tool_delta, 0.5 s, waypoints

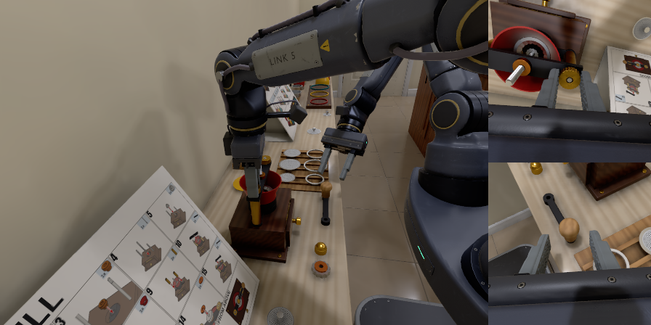R 201 416 633, -48 64 -60, -78 0 62, 50. L -10 311 447, 0 100 0, -13 0 -99, 26. Base. Camera 1285, -5 50 87, 100 9 0

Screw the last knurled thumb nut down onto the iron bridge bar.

R500500500 L500500500500500503515 B500500500
